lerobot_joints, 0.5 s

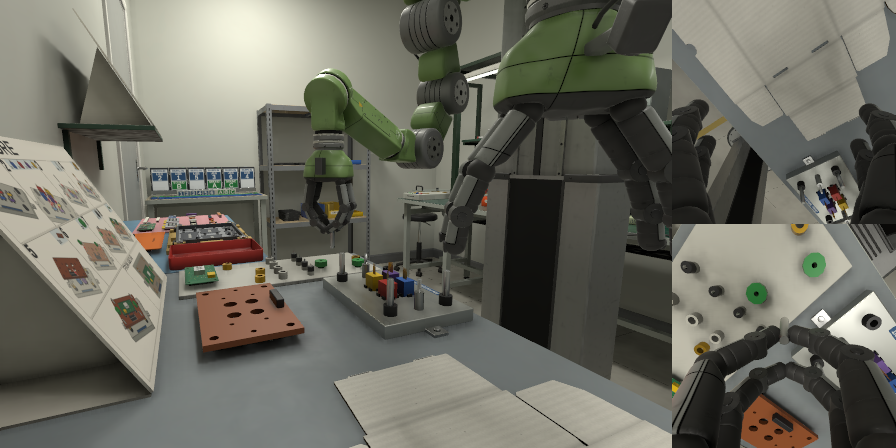R joints -20 -23 47 90 116 152 -1, 394 -86 108, 1 -1 -100, -73 68 -1, 4, tips 19 -9 146, 18 11 146, -18 6 144, -18 -4 144. L joints 32 -25 79 60 118 151 -128, 404 398 175, 0 0 -100, 83 -56 0, 126, tips 18 74 147, 18 -74 147, -18 -74 147, -18 74 147. Torso joints 772. Base. Camera 661 585 228, -38 -91 -16, -92 39 -1
{"right_j1.pos": -19.9, "right_j2.pos": -22.5, "right_j3.pos": 47.1, "right_j4.pos": 90.1, "right_j5.pos": 115.8, "right_j6.pos": 152.0, "right_j7.pos": -1.0, "right_grip.pos": 3, "right_thumb_x.pos": 18.6, "right_thumb_y.pos": -9.3, "right_thumb_z.pos": 146.2, "right_index_x.pos": 18.4, "right_index_y.pos": 10.6, "right_index_z.pos": 146.0, "right_middle_x.pos": -18.4, "right_middle_y.pos": 6.4, "right_middle_z.pos": 144.0, "right_ring_x.pos": -18.4, "right_ring_y.pos": -4.2, "right_ring_z.pos": 143.7, "left_j1.pos": 31.8, "left_j2.pos": -25.1, "left_j3.pos": 78.6, "left_j4.pos": 60.4, "left_j5.pos": 117.7, "left_j6.pos": 150.7, "left_j7.pos": -128.1, "left_grip.pos": 100, "left_thumb_x.pos": 18.4, "left_thumb_y.pos": 74.0, "left_thumb_z.pos": 146.6, "left_index_x.pos": 18.4, "left_index_y.pos": -74.1, "left_index_z.pos": 146.5, "left_middle_x.pos": -18.4, "left_middle_y.pos": -74.1, "left_middle_z.pos": 146.5, "left_ring_x.pos": -18.4, "left_ring_y.pos": 74.1, "left_ring_z.pos": 146.5, "t1.pos": 772.5, "forward.pos": 0.0, "left.pos": 0.0, "turn_left.pos": 0.0}

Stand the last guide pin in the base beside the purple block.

{"right_j1.pos": -38.8, "right_j2.pos": -26.3, "right_j3.pos": 46.6, "right_j4.pos": 94.9, "right_j5.pos": 114.7, "right_j6.pos": 154.0, "right_j7.pos": 3.5, "right_grip.pos": 0, "right_thumb_x.pos": 18.6, "right_thumb_y.pos": 2.7, "right_thumb_z.pos": 140.1, "right_index_x.pos": 18.4, "right_index_y.pos": -7.4, "right_index_z.pos": 138.0, "right_middle_x.pos": -18.4, "right_middle_y.pos": -5.5, "right_middle_z.pos": 138.0, "right_ring_x.pos": -18.4, "right_ring_y.pos": 7.7, "right_ring_z.pos": 137.7, "left_j1.pos": 31.8, "left_j2.pos": -25.0, "left_j3.pos": 78.6, "left_j4.pos": 60.4, "left_j5.pos": 117.7, "left_j6.pos": 150.7, "left_j7.pos": -128.1, "left_grip.pos": 100, "left_thumb_x.pos": 18.4, "left_thumb_y.pos": 74.0, "left_thumb_z.pos": 146.6, "left_index_x.pos": 18.4, "left_index_y.pos": -74.1, "left_index_z.pos": 146.5, "left_middle_x.pos": -18.4, "left_middle_y.pos": -74.1, "left_middle_z.pos": 146.5, "left_ring_x.pos": -18.4, "left_ring_y.pos": 74.1, "left_ring_z.pos": 146.5, "t1.pos": 772.0, "forward.pos": 0.0, "left.pos": 0.0, "turn_left.pos": 0.0}
